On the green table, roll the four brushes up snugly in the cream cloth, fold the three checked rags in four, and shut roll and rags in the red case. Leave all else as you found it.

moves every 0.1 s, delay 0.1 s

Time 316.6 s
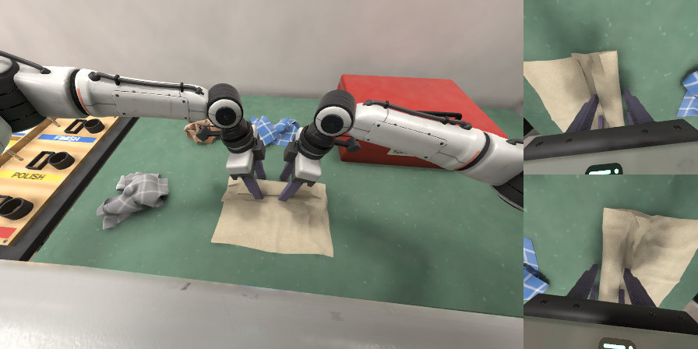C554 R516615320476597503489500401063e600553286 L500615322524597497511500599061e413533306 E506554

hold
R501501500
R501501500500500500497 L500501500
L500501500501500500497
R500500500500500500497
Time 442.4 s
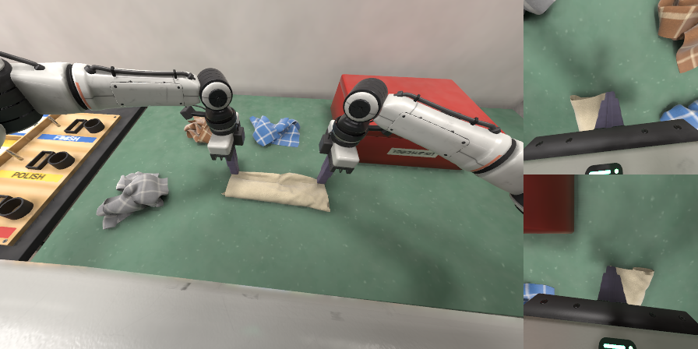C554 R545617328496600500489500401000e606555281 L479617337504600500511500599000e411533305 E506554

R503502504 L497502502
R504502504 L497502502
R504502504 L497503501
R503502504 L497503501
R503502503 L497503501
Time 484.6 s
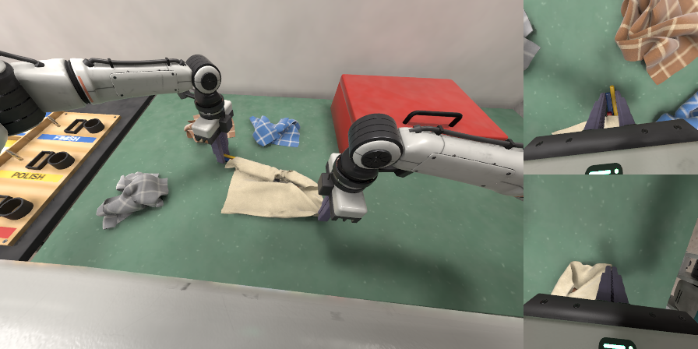C554 R540615298500600500489500401002e612551277 L469616350500600500535500594022e410534305 E506554

L495498502
L495499502
L494500501
L494500501
L495500501
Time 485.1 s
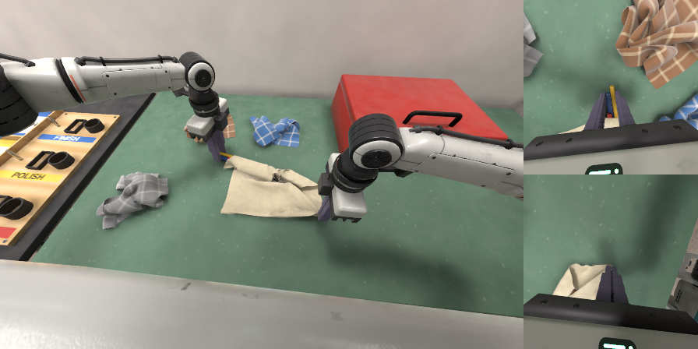C554 R540615298500600500489500401002e612551277 L466615351500600500535500594022e408534304 E506554

L495500502
L494500502
L494500501
L495500501e497496498
L495500502
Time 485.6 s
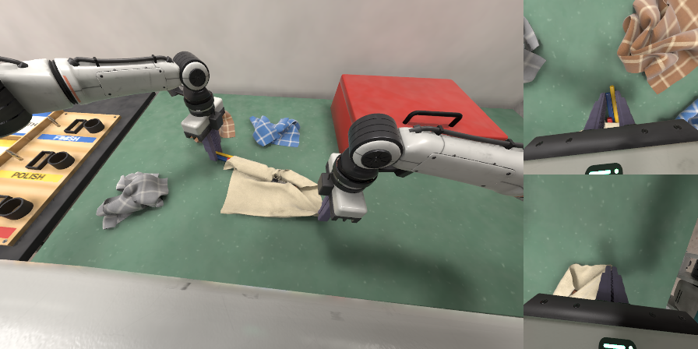C554 R540615298500600500489500401002e612551277 L463615352500600500535500594022e406534303 E506554

L494499502
L494500501
L494500501
L495500501
L495500501
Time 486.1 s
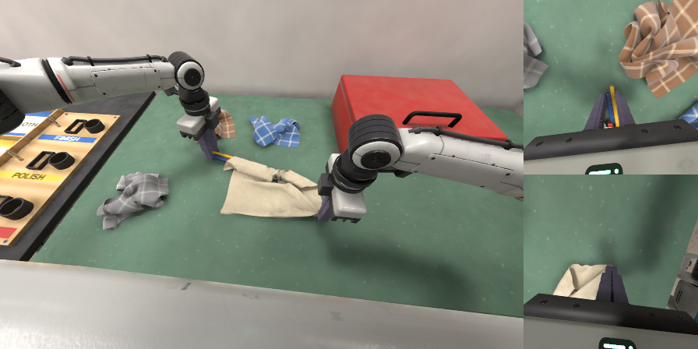C554 R540615298500600500489500401002e612552277 L460616353500600500535500594022e405533303 E506554

L494500502
L494500502
L495500501
L495500501
L494500501
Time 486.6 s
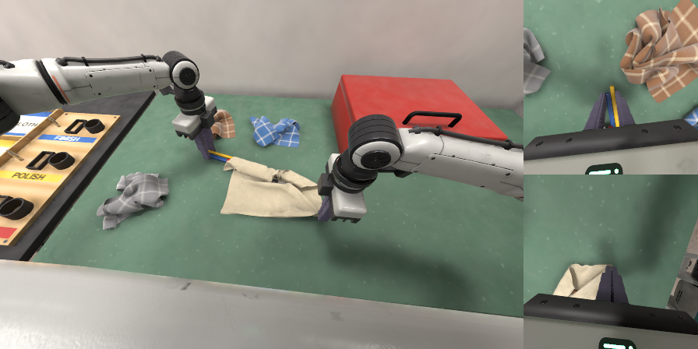C554 R540615298500600500489500401002e612552277 L457616353500600500535500594022e404534302 E506554

L494500502
L495500502
L495500501
L494499501
L494499501
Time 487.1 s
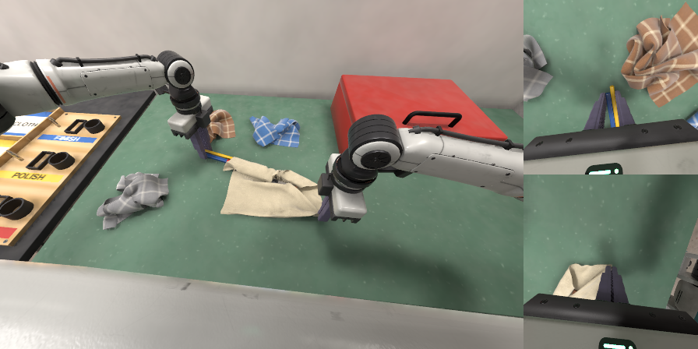C554 R540615298500600500489500401002e612552277 L454616354500600500535500594022e402534301 E506554

L495500502
L495500502
L495500502
L496500501
L498500500
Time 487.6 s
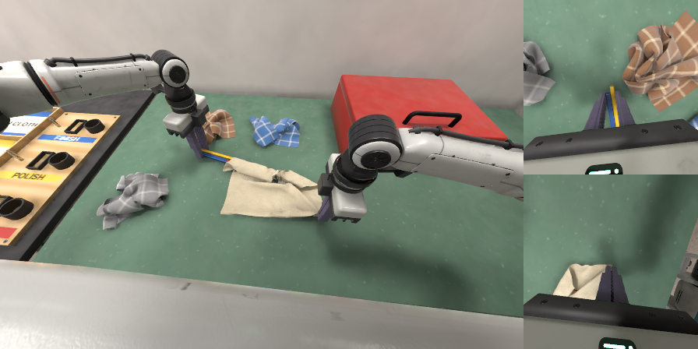C554 R540615298500600500489500401002e612552277 L451616355500600500535500594022e401534300 E506554

hold
hold
hold
hold
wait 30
L492500502
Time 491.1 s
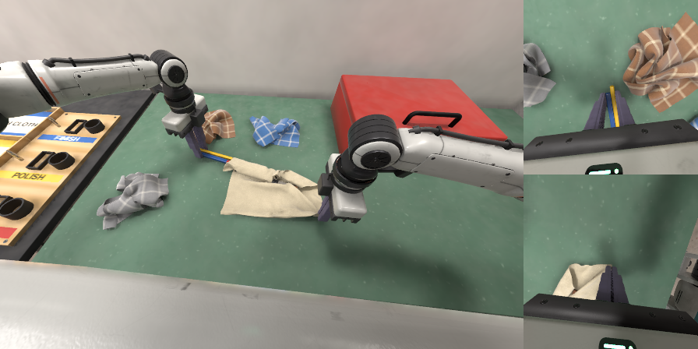C554 R540615298500600500489500401002e612552277 L450616355500600500535500594022e400534300 E506554

L483500504499499500500
L480500504499498500500
L481500504500498500500
L481499504
Re500501500 L480499504500499500500e493497495
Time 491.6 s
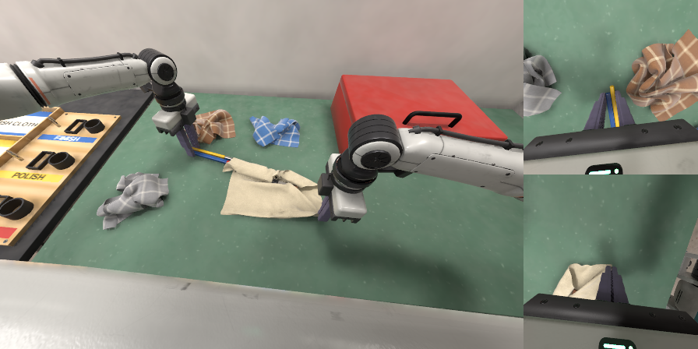C554 R540615298500600500489500401002e612552277 L442616357500600499533500594022e397534298 E506554

L481500504500498500500
L481500505
L480500504500499500500
L481500503500498500500
L481500502500497500500
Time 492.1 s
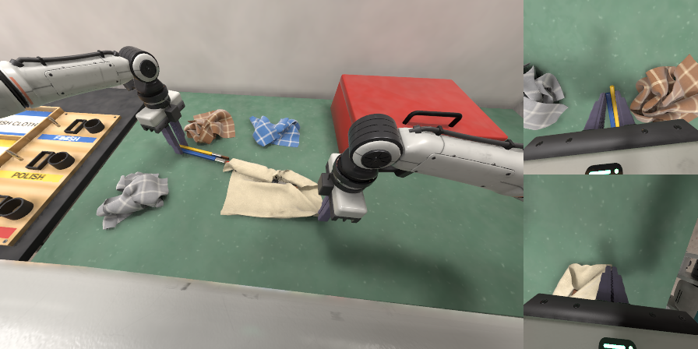C554 R540615298500600500489500401002e612552277 L431615359500600499531500595022e394534296 E506554

L481500501500496500500
L482500500500495500500
L482500500500495500500
L481500500500495500500
L482500500500495500500
